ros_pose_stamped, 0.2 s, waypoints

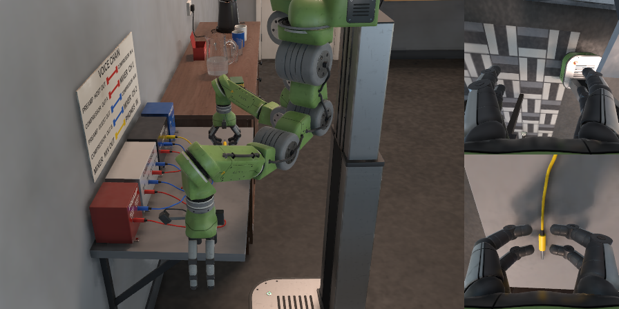R 313 -422 21, 0 0 -100, 100 5 0, 24, tips 19 -20 131, 18 20 131, -18 20 131, -18 -20 131. L 332 503 210, 0 0 -100, 0 -100 0, 126, tips 18 74 147, 18 -74 147, -18 -74 147, -18 74 147. Base. Camera 237 1368 962, 2 -87 -48, -100 -1 -3
right_pose: {position: {x: 0.3135, y: -0.4220, z: 0.0211}, orientation: {x: -0.689, y: -0.725, z: 0.000, w: 0.000}}
right_gripper: {position: 0.0245}
right_thumb: {thumb_x: 0.0187, thumb_y: -0.0205, thumb_z: 0.1308}
right_index: {index_x: 0.0184, index_y: 0.0200, index_z: 0.1306}
right_middle: {middle_x: -0.0184, middle_y: 0.0201, middle_z: 0.1306}
right_ring: {ring_x: -0.0184, ring_y: -0.0202, ring_z: 0.1307}
left_pose: {position: {x: 0.3316, y: 0.5029, z: 0.2101}, orientation: {x: -1.000, y: 0.000, z: 0.000, w: 0.000}}
left_gripper: {position: 0.1261}
left_thumb: {thumb_x: 0.0184, thumb_y: 0.0740, thumb_z: 0.1466}
left_index: {index_x: 0.0184, index_y: -0.0741, index_z: 0.1465}
left_middle: {middle_x: -0.0184, middle_y: -0.0741, middle_z: 0.1465}
left_ring: {ring_x: -0.0184, ring_y: 0.0741, ring_z: 0.1465}
base: {forward: 0.0000, left: 0.0000, turn_left: 0.000}

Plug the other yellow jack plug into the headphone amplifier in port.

right_pose: {position: {x: 0.3148, y: -0.4217, z: 0.0045}, orientation: {x: -0.694, y: -0.720, z: -0.001, w: 0.000}}
right_gripper: {position: 0.0247}
right_thumb: {thumb_x: 0.0187, thumb_y: -0.0204, thumb_z: 0.1308}
right_index: {index_x: 0.0184, index_y: 0.0202, index_z: 0.1313}
right_middle: {middle_x: -0.0184, middle_y: 0.0200, middle_z: 0.1306}
right_ring: {ring_x: -0.0184, ring_y: -0.0204, ring_z: 0.1311}
left_pose: {position: {x: 0.3318, y: 0.5029, z: 0.2101}, orientation: {x: -1.000, y: 0.000, z: 0.000, w: 0.001}}
